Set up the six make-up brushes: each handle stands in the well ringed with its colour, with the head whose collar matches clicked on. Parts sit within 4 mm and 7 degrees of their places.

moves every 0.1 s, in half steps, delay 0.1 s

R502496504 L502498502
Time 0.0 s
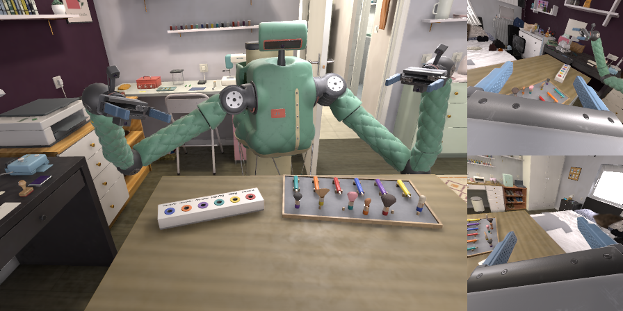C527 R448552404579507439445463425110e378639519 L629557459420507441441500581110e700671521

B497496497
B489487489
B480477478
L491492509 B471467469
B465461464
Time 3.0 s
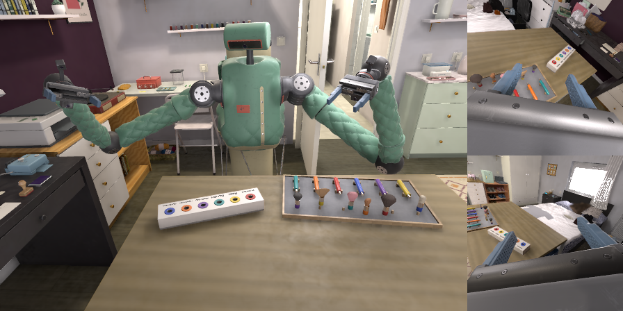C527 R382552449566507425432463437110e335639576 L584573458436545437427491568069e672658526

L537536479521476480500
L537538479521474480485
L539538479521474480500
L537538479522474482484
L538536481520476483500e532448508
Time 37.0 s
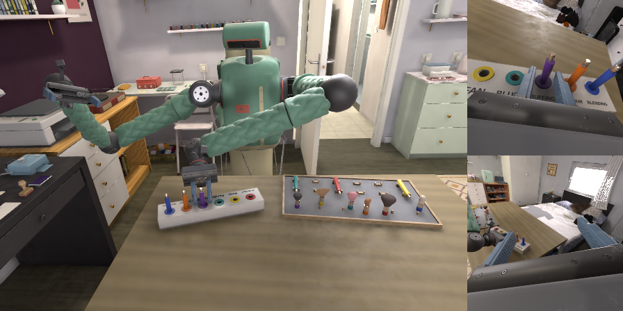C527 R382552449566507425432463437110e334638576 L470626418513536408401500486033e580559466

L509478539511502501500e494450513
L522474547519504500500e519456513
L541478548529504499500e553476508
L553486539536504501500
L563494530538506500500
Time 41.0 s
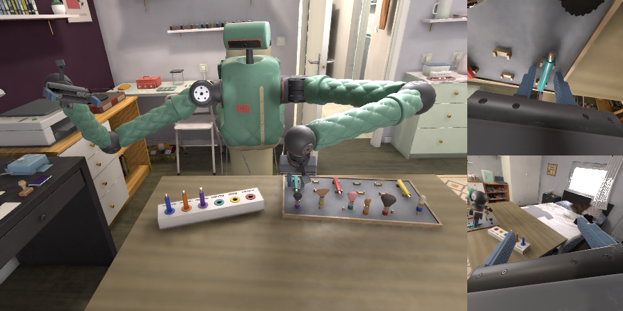C527 R382552449566507425432463437110e335639577 L547636450506593536402500518029e656574487

L501496502
hold
hold
hold
L503482501e492490496
L501464502496500499500
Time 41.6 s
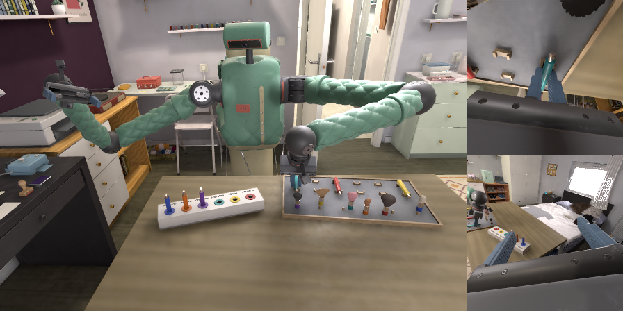C527 R382552449566507425432463437110e335639577 L547635450506593536402500518012e656573487

L495452497487498500500
L489452493477496501500
L477454487469496502500
L465460482465496501500
L455466477463494502500
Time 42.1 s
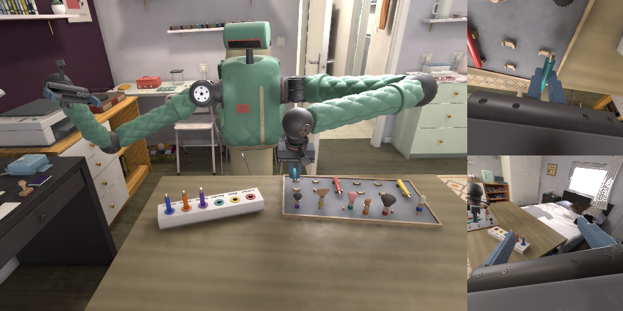C527 R382552450566507425432463437110e335639577 L543624447505598518401502515012e655564488

L450472477463494502500
L448476477463496502500e463472483
L446480476463496502500e458474480
L448484475463494504500e458480480
L446486476463494504500
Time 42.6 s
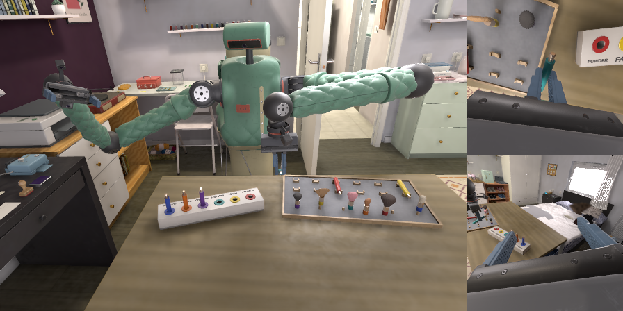C527 R382552449566507425432463437110e335639576 L529618440504599484401505509012e647556485

L446486478463496502500
L446486478463496502500
L446486476463494502500
L446488478463494502500
L446488478463496502500e437486476
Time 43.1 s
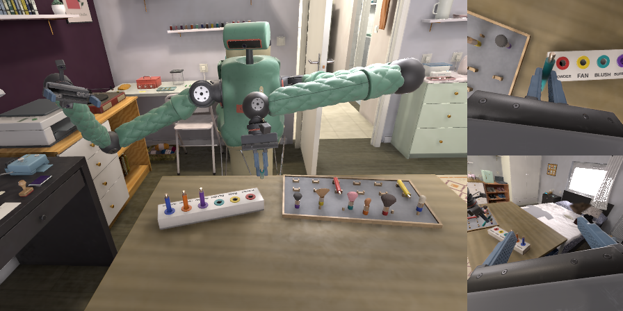C527 R382552449566507425432463437110e335639576 L512615432504586448400506501012e634552479

L446488478463496502500e431486476
L446486478463494502500
L446488478463494502500
L446490478463496502500
L447492480463496502500
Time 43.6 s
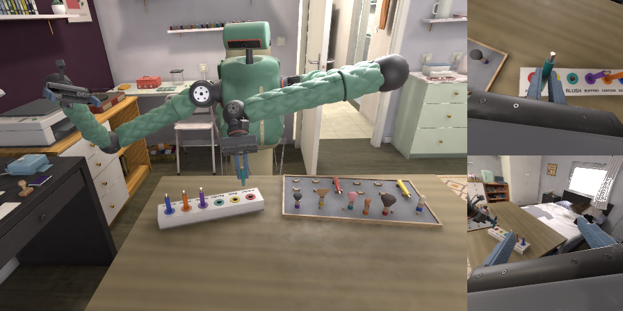C527 R382552449566507425432463437110e334639576 L498612426506566425400504495012e616548474

L449492481465494501500e417500479
L452494482466494501500e418502481
L458496487469496502500e427508484
L470504491475498502500
L479510494
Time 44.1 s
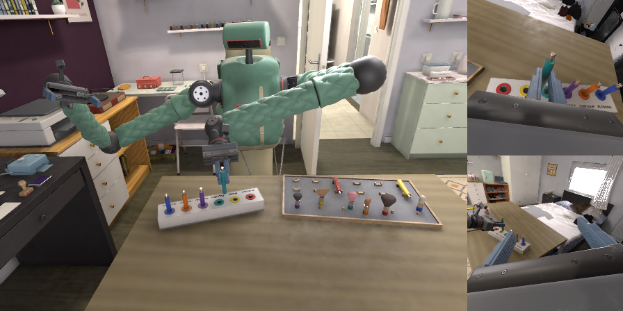C527 R382552449566507425432463437110e334639576 L484612421509539408400500490012e599548470

L486512496494500500500
L496508499
L501502502500500500500
hold
hold
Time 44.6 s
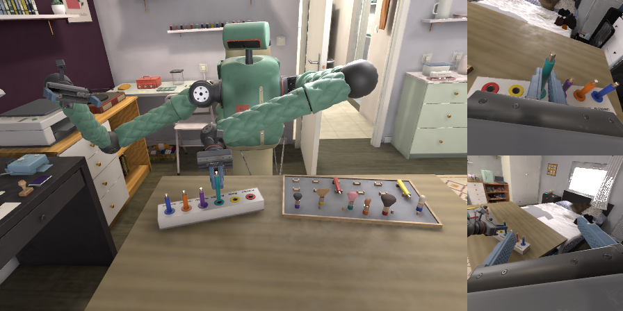C527 R382552449566507425432463437110e334639576 L482615420509536407401500490012e596550469

L501506502
L501514502
L503520501
L503520503
L503520503
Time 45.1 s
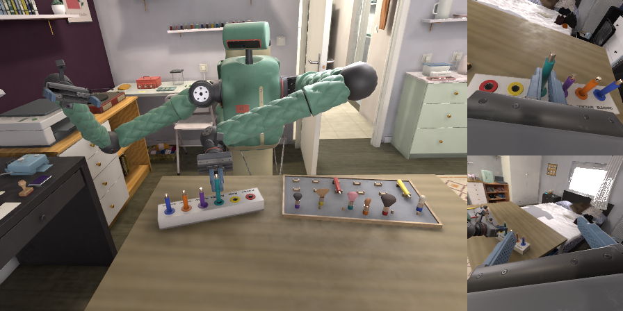C527 R382552449566507425432463437110e334639576 L482619420509536407401500490012e595553468

L501522502e485516494
L501522502
L501520502
L503518501
L503516501
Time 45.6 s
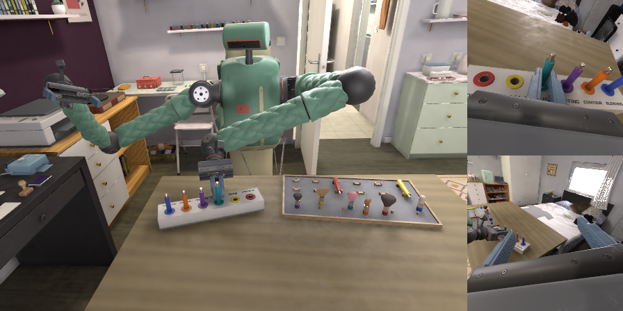C527 R382552449566507425432463437110e334639576 L482625420509536407401500490012e594556467

L503508501
hold
hold
hold
L503498501500500500500
hold
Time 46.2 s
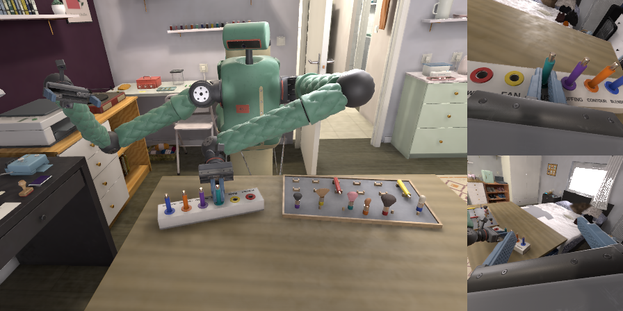C527 R382552449566507425432463437110e334639576 L482626420509536407400500490012e593557467

hold
hold
L503498501500500500521
hold
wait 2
L501492508
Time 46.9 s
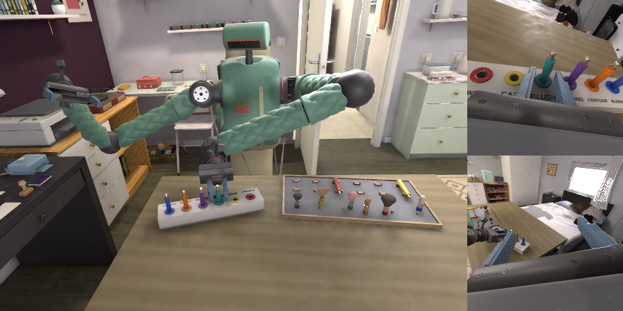C527 R382552449566507425432463437110e334639576 L482627420509536407400500490033e593557467

L501488521
L506482538504500501500
L523476558513502500500
L547472560519502500500e554480511
L576476551525502500500e582480519
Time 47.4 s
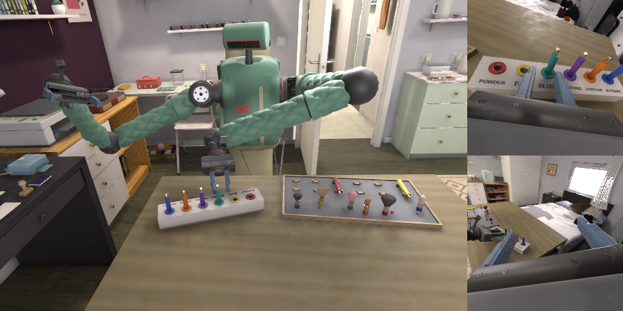C527 R382552449566507425432463437110e334639576 L487622431508543410400501491033e600554469

L594484536529504499500e607490526
L605490524533504498500e620498532
L606496514533504498500e618504537
L606498507532504500500e618508543
L608500502532504500500e613510549
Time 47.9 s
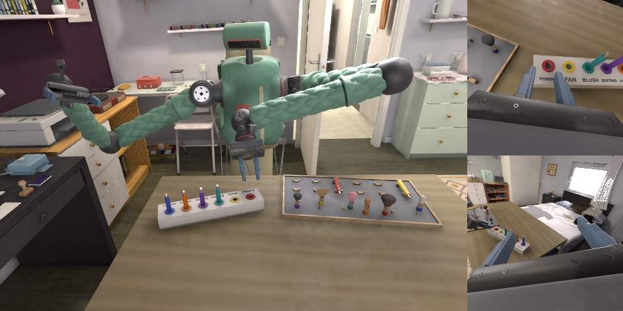C527 R382552449566507425432463437110e334639576 L514620437506567426400504496033e633552479

L608500500531504498500e610512552
L607500498531504498500e602514555
L605500499532504500500e592516556
L609500498534504499500e587516558
L609502498531504498500e578516556
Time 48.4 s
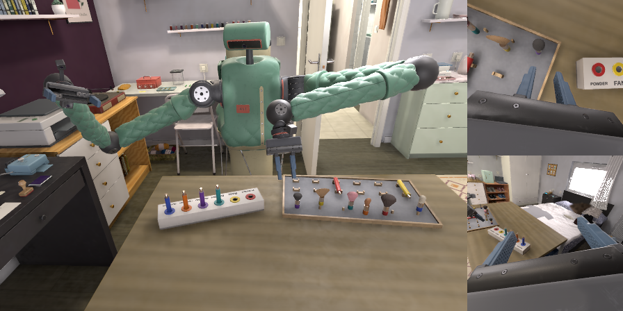C527 R382552449566507425432463437110e334639576 L543621436504586449400505501033e662554496

L607502498531504498500
L607500498531504498500
L608498500531504498500
L608498500531504498500e546516544
L608498500531504498500e539512540
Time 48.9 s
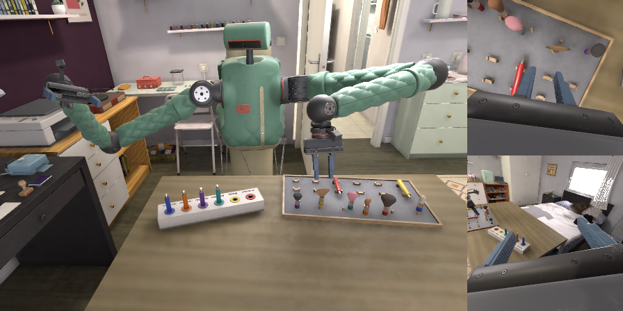C527 R382552449566507425432463437110e335639576 L575621436503598478400505508033e680560511

L606498501531504498500e532516534
L605498499531504498500e526518527
L609498498531504498500e523512526
L606500501531504498500
L608500500531504498500
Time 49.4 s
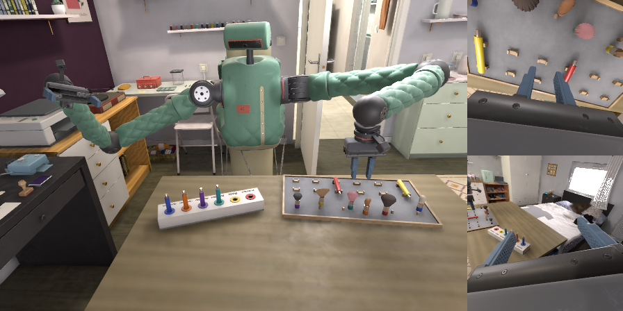C527 R382552449566507425432463437110e335639576 L601622435504600505401503513033e689563521

L605504499531504498500
L603508500528504497500
L595512500527504498500e503508501
L578514501523504499500e495504491
L559516501518504498500
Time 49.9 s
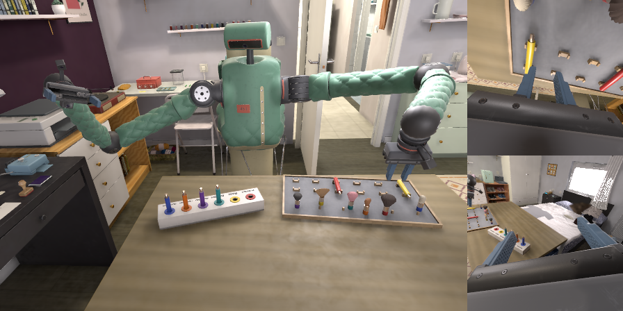C527 R382552449566507425432463437110e335639576 L628625435505595532402500517033e692566525

L537520503512502498500
L518516503
L507506502
hold
L501498502
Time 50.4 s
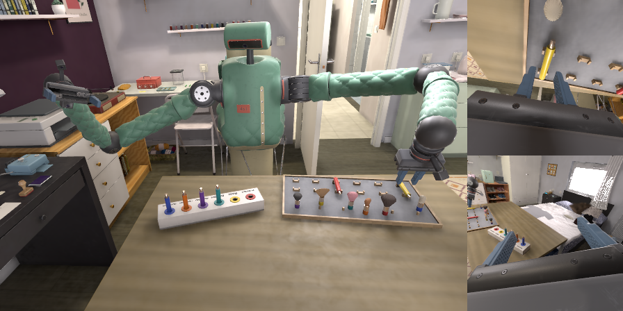C527 R382552450566507425432463437110e335639576 L631628435506593535402500518033e692568525

hold
L501502502
L501512502
L503520501
L503526503
L503524503
